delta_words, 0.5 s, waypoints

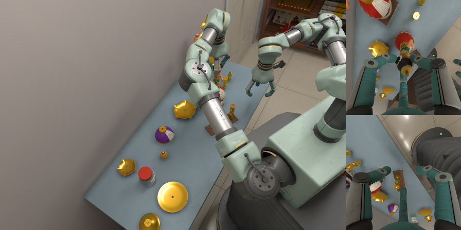R 285 857 711, 0 100 0, -12 0 -99, 62, tips 0 -39 147, 34 20 147, -34 19 146. L 107 796 813, 0 100 -1, 92 0 39, 35, tips 0 25 146, 21 -13 146, -23 -13 146. Base. Camera 1048, -9 81 58, 99 11 0

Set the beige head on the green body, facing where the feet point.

R left 1 near 1 close 1t500500500i500500501m500500501 L left 2 down 1 near 2 close 15t500493497i491505497m510506496 B500500500
